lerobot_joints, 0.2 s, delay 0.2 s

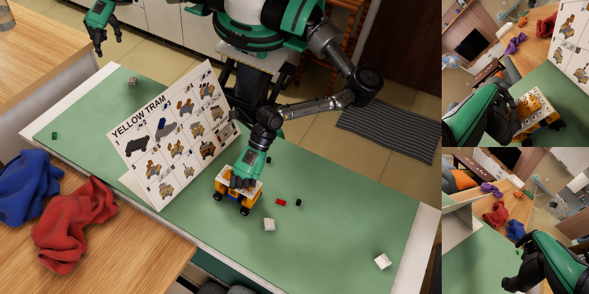R joints 88 58 -42 112 71 -102 41, 499 -247 334, 0 0 -100, 100 2 0, 47, tips 15 4 124, 15 89 125, 6 43 74, -10 40 66, -21 39 59. L joints 72 64 -63 103 56 -64 40, 584 287 109, 1 -1 -100, -100 1 -1, 0, tips 18 -41 102, 19 -58 104, 7 -44 68, -10 -40 60, -21 -40 54. Torso joints 220. Base. Camera 1110 548 1017, -53 -33 -78, -54 84 0
{"right_j1.pos": 88.1, "right_j2.pos": 58.3, "right_j3.pos": -42.4, "right_j4.pos": 112.4, "right_j5.pos": 70.8, "right_j6.pos": -102.0, "right_j7.pos": 41.4, "right_grip.pos": 49, "right_thumb_x.pos": 15.3, "right_thumb_y.pos": 4.4, "right_thumb_z.pos": 124.3, "right_index_x.pos": 15.4, "right_index_y.pos": 89.4, "right_index_z.pos": 125.4, "right_middle_x.pos": 6.2, "right_middle_y.pos": 43.2, "right_middle_z.pos": 73.8, "right_ring_x.pos": -10.3, "right_ring_y.pos": 40.3, "right_ring_z.pos": 66.1, "right_little_x.pos": -21.1, "right_little_y.pos": 39.3, "right_little_z.pos": 59.2, "left_j1.pos": 71.9, "left_j2.pos": 64.2, "left_j3.pos": -62.9, "left_j4.pos": 103.2, "left_j5.pos": 56.5, "left_j6.pos": -64.4, "left_j7.pos": 39.9, "left_grip.pos": 0, "left_thumb_x.pos": 18.0, "left_thumb_y.pos": -40.9, "left_thumb_z.pos": 101.5, "left_index_x.pos": 19.1, "left_index_y.pos": -58.4, "left_index_z.pos": 103.6, "left_middle_x.pos": 6.6, "left_middle_y.pos": -43.8, "left_middle_z.pos": 67.6, "left_ring_x.pos": -9.5, "left_ring_y.pos": -40.0, "left_ring_z.pos": 60.2, "left_little_x.pos": -20.7, "left_little_y.pos": -39.9, "left_little_z.pos": 54.5, "t1.pos": 219.8, "forward.pos": 0.0, "left.pos": 0.0, "turn_left.pos": 0.0}

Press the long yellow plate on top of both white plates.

{"right_j1.pos": 88.2, "right_j2.pos": 58.1, "right_j3.pos": -42.5, "right_j4.pos": 112.3, "right_j5.pos": 70.7, "right_j6.pos": -102.1, "right_j7.pos": 41.4, "right_grip.pos": 49, "right_thumb_x.pos": 15.5, "right_thumb_y.pos": 4.7, "right_thumb_z.pos": 124.4, "right_index_x.pos": 14.7, "right_index_y.pos": 89.7, "right_index_z.pos": 125.3, "right_middle_x.pos": 6.2, "right_middle_y.pos": 43.3, "right_middle_z.pos": 73.4, "right_ring_x.pos": -10.3, "right_ring_y.pos": 40.3, "right_ring_z.pos": 66.0, "right_little_x.pos": -20.7, "right_little_y.pos": 39.3, "right_little_z.pos": 59.4, "left_j1.pos": 71.7, "left_j2.pos": 64.3, "left_j3.pos": -63.0, "left_j4.pos": 103.5, "left_j5.pos": 56.7, "left_j6.pos": -64.9, "left_j7.pos": 39.8, "left_grip.pos": 4, "left_thumb_x.pos": 18.0, "left_thumb_y.pos": -33.6, "left_thumb_z.pos": 105.3, "left_index_x.pos": 18.6, "left_index_y.pos": -60.7, "left_index_z.pos": 107.0, "left_middle_x.pos": 6.6, "left_middle_y.pos": -44.8, "left_middle_z.pos": 64.6, "left_ring_x.pos": -10.4, "left_ring_y.pos": -42.1, "left_ring_z.pos": 58.7, "left_little_x.pos": -21.2, "left_little_y.pos": -40.9, "left_little_z.pos": 53.2, "t1.pos": 219.8, "forward.pos": -0.2, "left.pos": 0.1, "turn_left.pos": 0.0}
